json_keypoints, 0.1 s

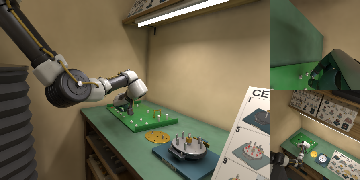R 535 -267 51, 69 16 -71, -23 97 0, 0, tips 15 38 125, 17 55 126, 6 44 65, -10 42 57, -22 41 52. Base. Camera -167 -672 323, 89 42 -19, 44 -90 4
{"arm": {"points": [452.3, -286.7, 136.5, 536.9, -277.0, 51.4, 532.3, -257.6, 51.3], "thumb": [15.1, 37.7, 124.8], "index": [16.9, 55.5, 126.0], "middle": [6.5, 44.1, 64.5], "ring": [-10.3, 41.6, 57.3], "little": [-21.6, 41.0, 52.3]}, "base": [0.0, 0.0, 0.000]}

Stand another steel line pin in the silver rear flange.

{"arm": {"points": [452.3, -287.0, 143.2, 536.9, -277.3, 58.1, 532.4, -257.8, 58.1], "thumb": [16.0, 46.7, 121.6], "index": [18.1, 46.1, 122.9], "middle": [6.4, 44.0, 64.4], "ring": [-10.5, 41.8, 57.1], "little": [-21.2, 41.0, 52.2]}, "base": [0.2, 0.0, 0.000]}
